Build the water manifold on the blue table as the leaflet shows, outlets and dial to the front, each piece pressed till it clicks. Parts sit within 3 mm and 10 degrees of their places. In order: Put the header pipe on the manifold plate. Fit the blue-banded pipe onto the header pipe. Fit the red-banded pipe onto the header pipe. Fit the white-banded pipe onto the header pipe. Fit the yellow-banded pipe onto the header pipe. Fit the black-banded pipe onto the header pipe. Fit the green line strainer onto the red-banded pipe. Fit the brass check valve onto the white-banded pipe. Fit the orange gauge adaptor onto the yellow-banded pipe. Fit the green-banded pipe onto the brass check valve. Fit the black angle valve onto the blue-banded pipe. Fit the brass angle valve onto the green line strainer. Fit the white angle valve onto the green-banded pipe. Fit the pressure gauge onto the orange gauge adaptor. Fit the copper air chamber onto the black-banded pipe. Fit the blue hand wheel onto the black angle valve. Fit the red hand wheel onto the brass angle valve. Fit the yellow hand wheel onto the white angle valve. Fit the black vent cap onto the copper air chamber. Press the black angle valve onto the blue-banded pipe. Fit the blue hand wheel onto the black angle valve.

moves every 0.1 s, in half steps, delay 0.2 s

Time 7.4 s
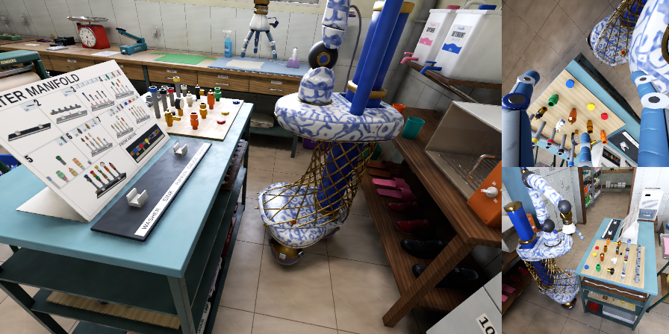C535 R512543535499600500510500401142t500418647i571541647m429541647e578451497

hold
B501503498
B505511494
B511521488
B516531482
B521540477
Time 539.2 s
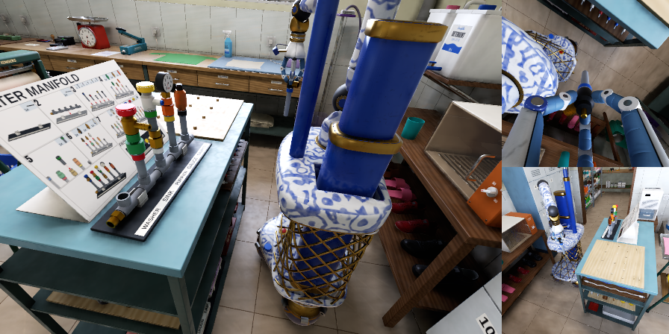C535 R549561505500600500516500599024t500478646i517509646m483509646e591475441

R500458500e500460500
R500462500e500460500
R500460500e500460500
R500460500e500460500
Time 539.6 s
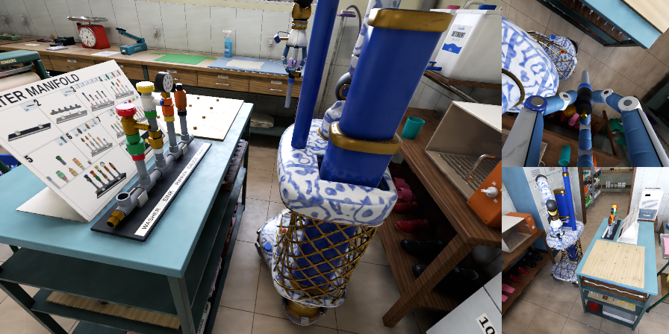C535 R549551505500600500516500599024t500478646i517509646m483509646e592466440

R500460500e500460500
R500462500e500460500
R500470500e497460501
R500486500e497474503
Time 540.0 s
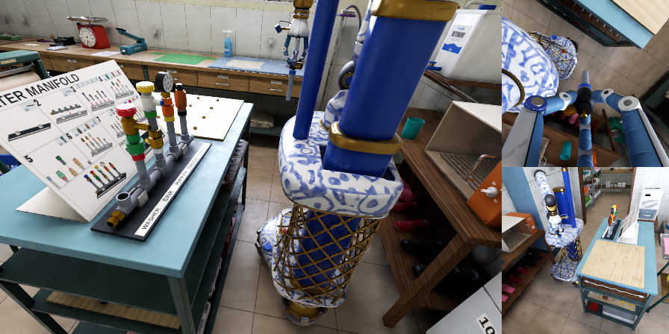C535 R549542505500600500516500599024t500478646i517509646m483509646e592457440

hold
hold
hold
hold
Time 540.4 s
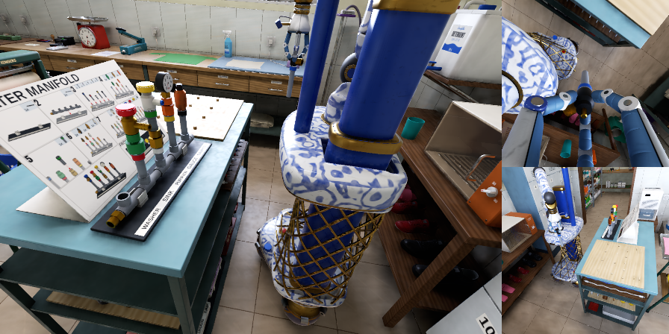C535 R549539505500600500516500599024t500478646i517509646m483509646e591451441

hold
B500500502
B500500507
B500500515
B500500522
B500500529
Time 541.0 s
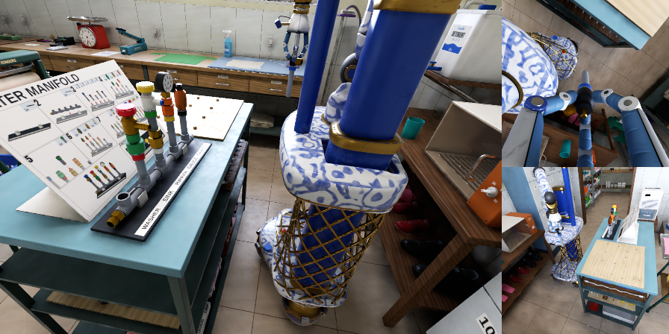C535 R548539505500600500515500599024t500478646i517509646m483509646e591451441

B500500535
B500500541
B500500547
B500500553
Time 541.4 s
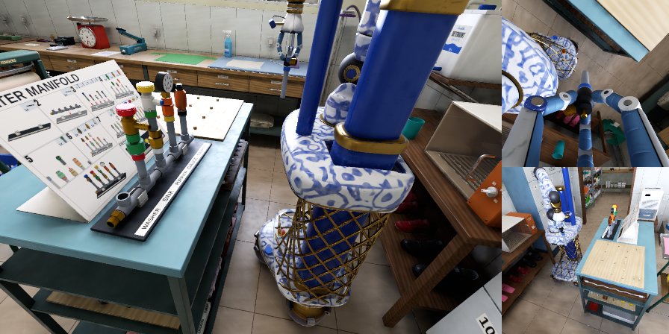C535 R541539501500600500505500600024t500478646i517509646m483509646e590451441

B500500558
B500500563
B500500567
B500500571
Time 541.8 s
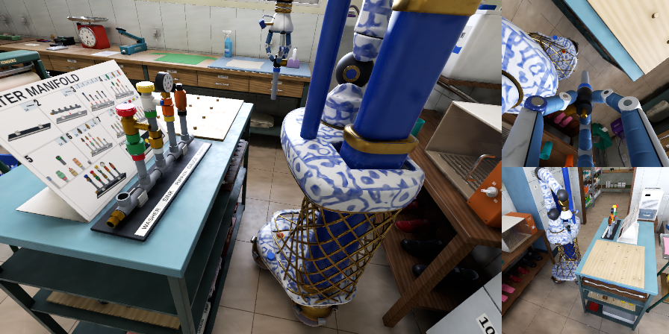C535 R529539492500600500489500599024t500478646i517509646m483509646e587451441

B500500575
B500500578
B500500580
B500500583
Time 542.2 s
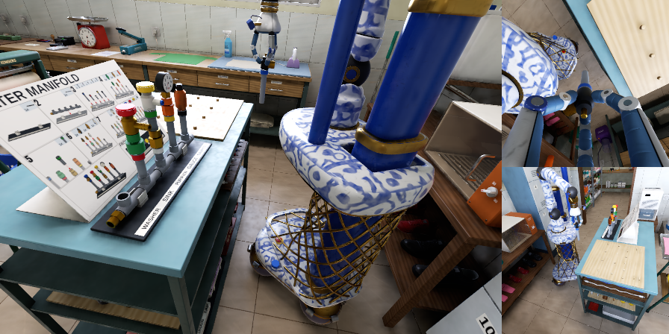C535 R515539478500600500467500595024t500478646i517509646m483509646e584451441

B500500583
B500500584
B500500584
B500500584
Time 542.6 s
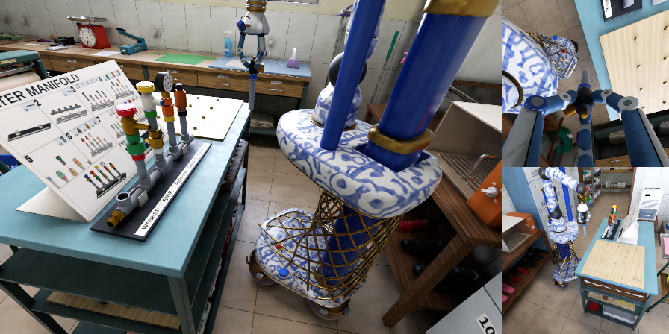C535 R505539458500600500445500583024t500478646i517509646m483509646e580451440

B500500583
B500500582
B500500579
B500500577
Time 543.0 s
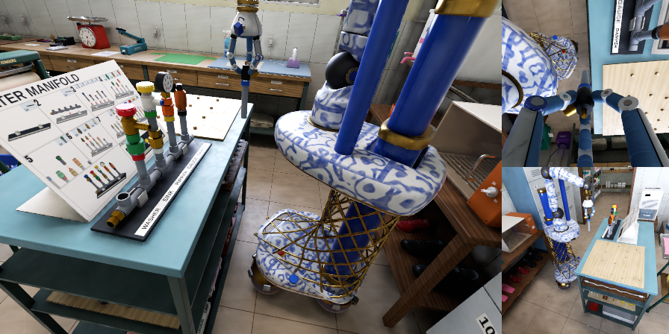C535 R499539436500600500426500567024t500478646i517509646m483509646e576451438

B500500574
Ri477484484 B500500571
B500500567
B500500562
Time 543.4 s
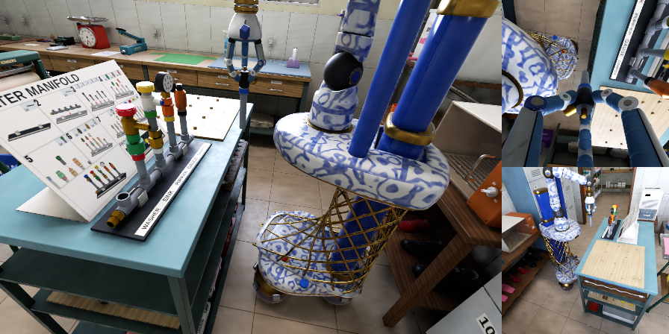C535 R499539416500600500412500548024t500478646i517509646m483509646e574451435

B500500556
B500500551
B500500545
B500500540
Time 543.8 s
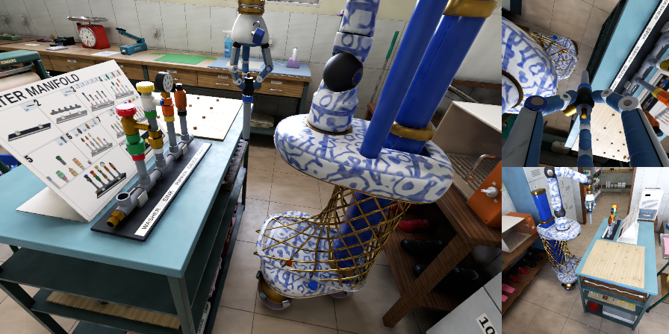C535 R502539400500600500405500531024t500478646i517509646m483509646e572451432

B500500534
B500500527
B500500521
B500500514
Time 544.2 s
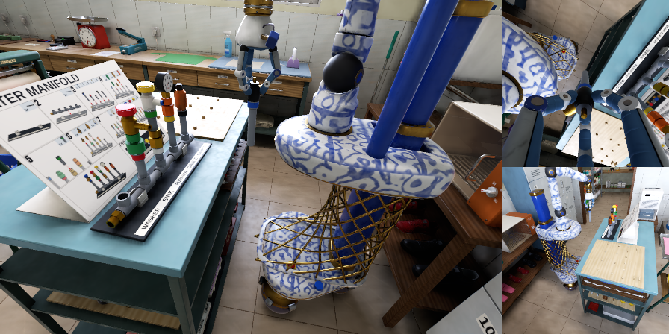C535 R505539390500600500402500520024t500478646i517509646m483509646e571451430

B500500507
B503500502
B511500500
B522500500
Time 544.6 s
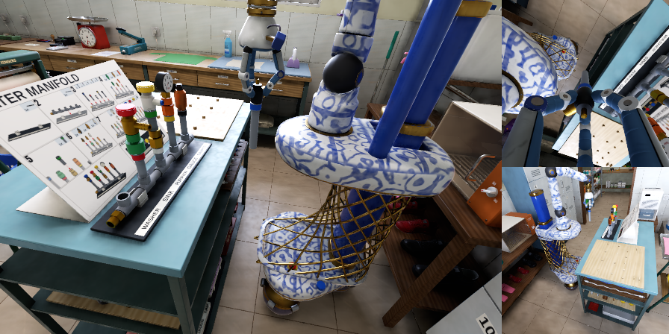C535 R507539387500600500401500516024t500478646i517509646m483509646e571451430

B532500500
B537500499
B539501499
B537501500
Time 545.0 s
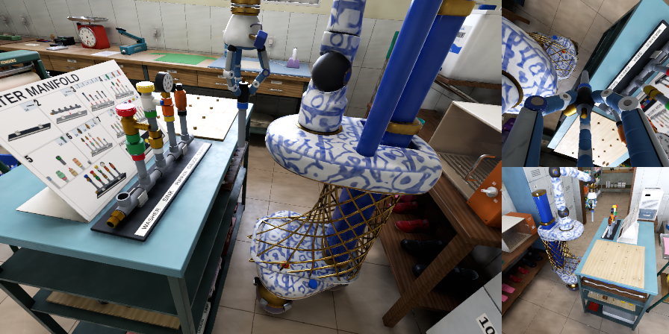C535 R496539389500600500401500516024t500478646i517509646m483509646e563451431

B533500500
B525500500
B514500500
hold
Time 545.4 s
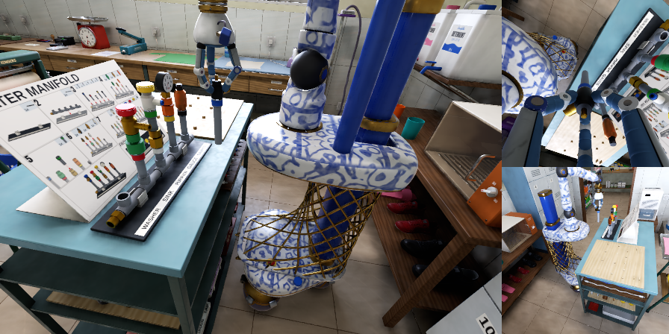C535 R481539392500600500401500517024t500478646i517509646m483509646e547451433

hold
hold
hold
hold
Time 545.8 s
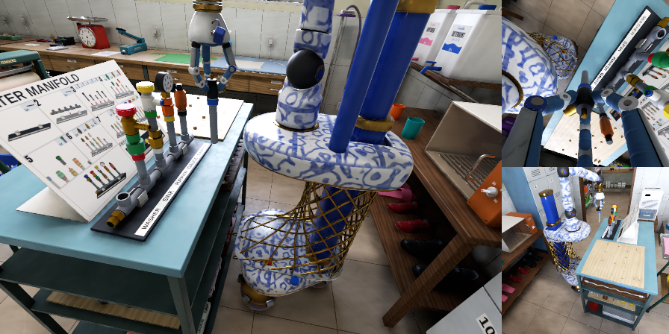C535 R479539392500600500401500517024t500478646i517509646m483509646e543451434

hold
R494500475500508500500
R487500448500518500500
R481500429500528500500
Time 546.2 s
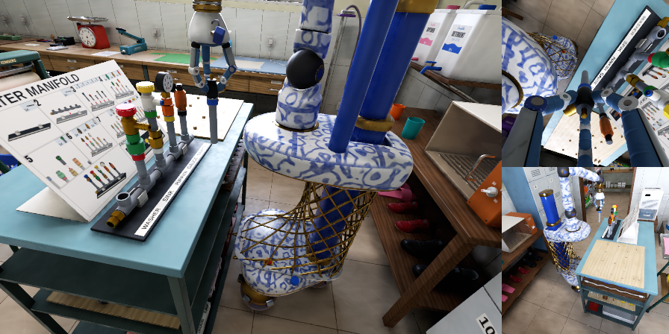C535 R479539391500600500402500517024t500478646i517509646m483509646e544451434

R479500424500534500500
R480500427500536500500
R482500427500538500500
R482498432499536502500
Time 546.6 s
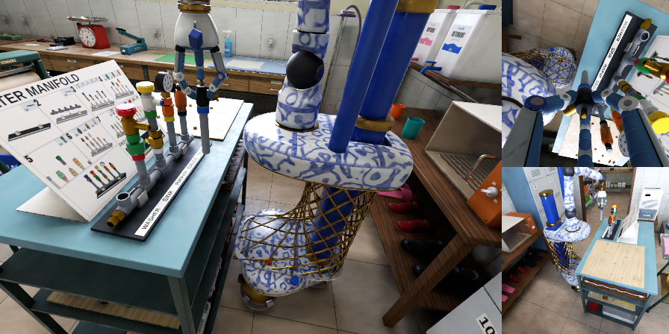C535 R475539376501600501408500538024t500478646i517509646m483509646e536452425

R484498434499536502500
R482500438497538501500
R477502440497538501500
R469502444500536500500
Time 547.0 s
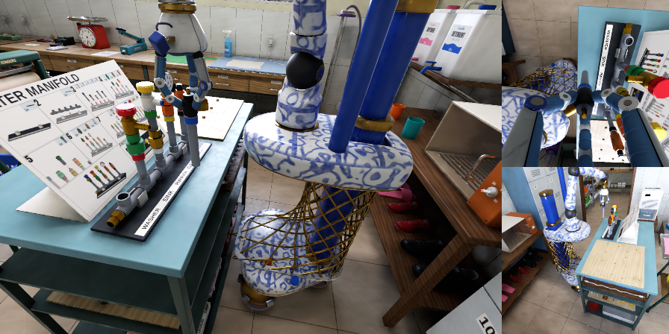C535 R471539361501600501422500562024t500478646i517509646m483509646e529455415

R462502448500536500500
R451504454499536502500
R441506464499538502500
R431508473497538501500
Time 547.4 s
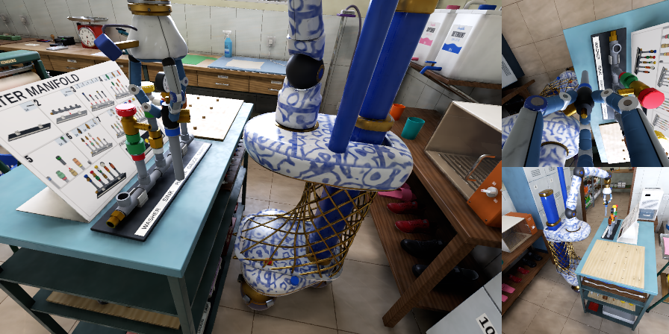C535 R463540349501600501442500582024t500478646i517509646m483509646e522459405

R422508480498536499500
R417508489500530500500
R414510496499526502500
R425508500
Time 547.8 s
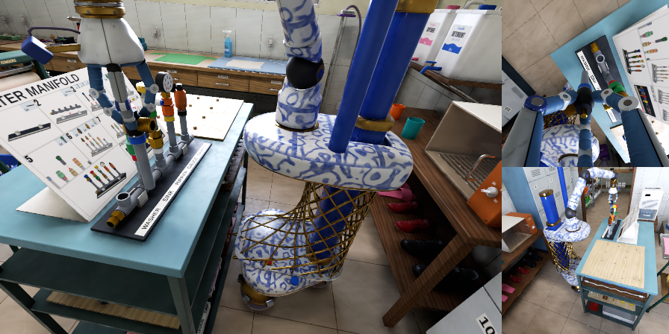C535 R448542344502600500467500594024t500478646i517509646m483509646e511467395

R446506502499504502500
R471504502
hold
hold
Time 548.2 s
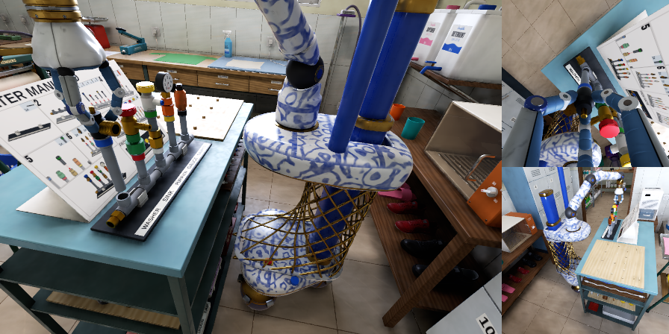C535 R434543343501600500476500597024t500478646i517509646m483509646e500477390

hold
R500498500
R500500500
R501508503
R504516501
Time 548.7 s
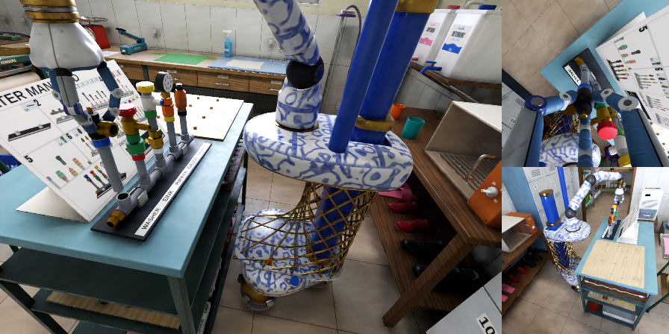C535 R433543344501600500475500597024t500478646i517509646m483509646e500478390

R504520501
R502520501
R500520500i477485485m522485486
R500516500
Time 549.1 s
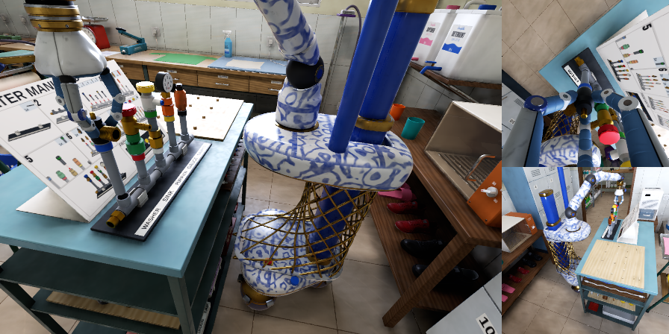C535 R434547344501600500475500597024t500478646i517509646m483509646e500477390

hold
R499502502
hold
hold
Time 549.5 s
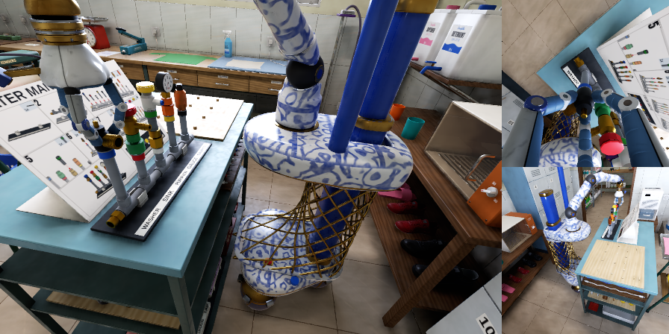C535 R434550344501600500475500597024t500478646i517509646m483509646e500478390

R502508501
R502516501
R500520500
R500518500
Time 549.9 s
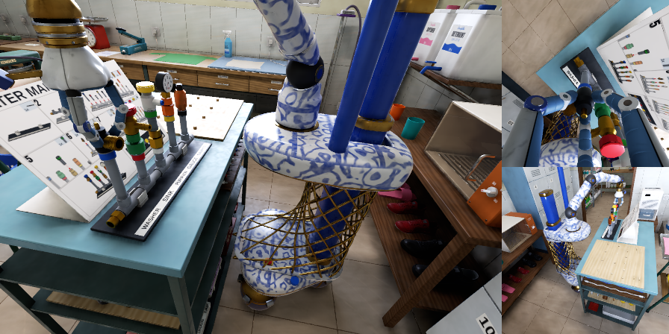C535 R434552344501600500475500597024t500478646i517509646m483509646e500478390

R500520500
R500524500501498498500
R500524500t500520491i475486484m525486484
hold
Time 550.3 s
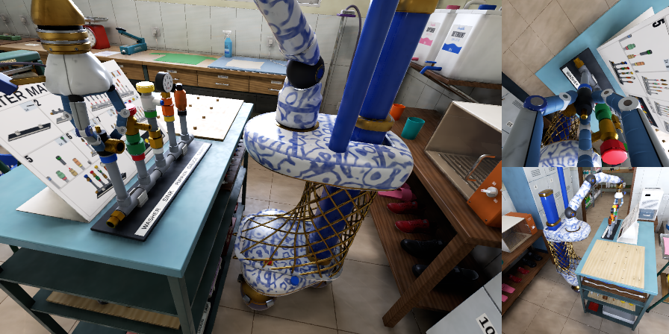C535 R434553344500600500475500597024t500478645i516509646m483509646e499478390

R498524499
hold
Rt500522489i473485482m527485482
R497526501t500523488i472484480m529484480
R497528501
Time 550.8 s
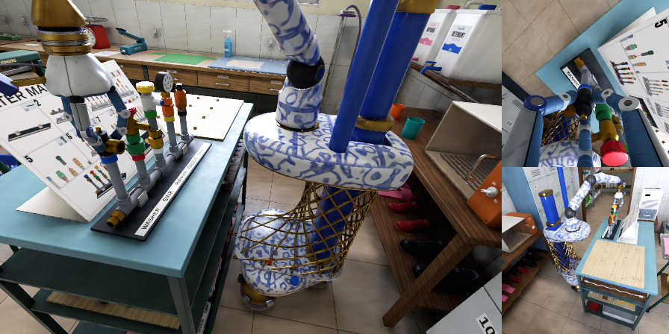C535 R434553344501600499474501597023t500478645i516509645m483509645e499478390

R498530499
R498532499
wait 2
R497518501
R499508502
R500500500
R499496502
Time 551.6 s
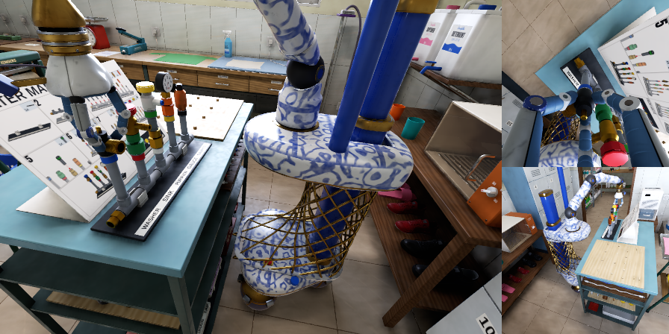C535 R434553344501600499474501597023t500479645i516509645m483510645e499478390

R499496502
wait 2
R500498500t500512495i484491492m516491492
R500500500t500501500i499500500m501500500
R500498500t500499500i501500500m499500500
R500494500t500499500i501501500m499501500
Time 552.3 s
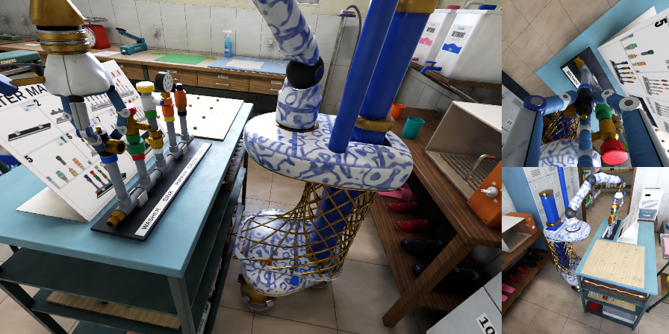C535 R434553344501600500475500597024t500478645i516510645m483510645e499478390

R500476500t500498499i501501499m499501499
R504454499t500498499i502501499m499501499
R521436495t500491500i510505500m491505500
R541430487t500486501i514508501m486508501
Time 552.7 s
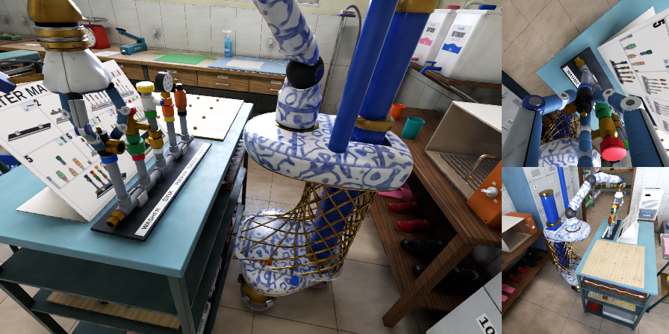C535 R434551344501600500475500597029t500476645i518511646m481511646e500478390

R569440480500502500500i512507501
R591464473500506500500t500494501
R600486471500506500500
R602504471502506501500i502501500
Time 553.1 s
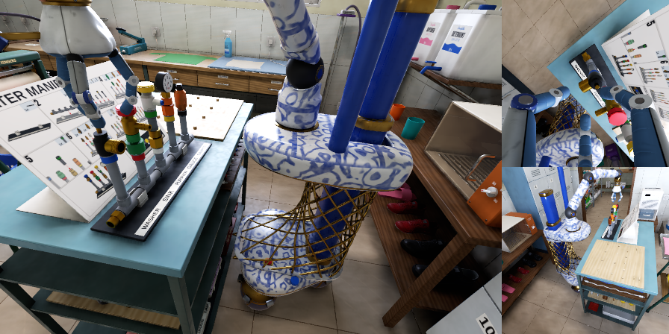C535 R443537341501600500475500597055t500463646i530517646m469518646e506472392

R603518476502506501500
R603526480500506500500
R602536484500506500500
R596544488500508500500
